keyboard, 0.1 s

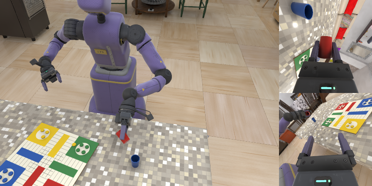R -413 647 754, 48 13 -87, -84 37 -40, 68. L -52 663 461, -13 45 -88, -5 -89 -45, 33. Camera 1252, 1 68 73, 100 -2 0

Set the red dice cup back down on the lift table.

L> d26 f2 w1 i2 q6 j7 x5
